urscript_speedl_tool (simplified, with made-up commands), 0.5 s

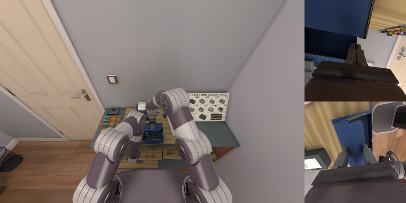R 1 685 439, 0 100 0, 4 0 -100, 46. L -119 741 419, 0 29 96, -100 0 0, 6. Base. Camera 864, 0 70 72, 100 0 0

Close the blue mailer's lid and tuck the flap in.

right: speedl(in_tool([0.000, 0.000, 0.000, 0.00, 0.00, 0.00]), a=5)
right: rq_move(131)
left: speedl(in_tool([-0.001, -0.002, -0.007, 0.00, 0.02, 0.00]), a=5)
left: rq_move(189)
set_base([0.000, 0.000, 0.000])
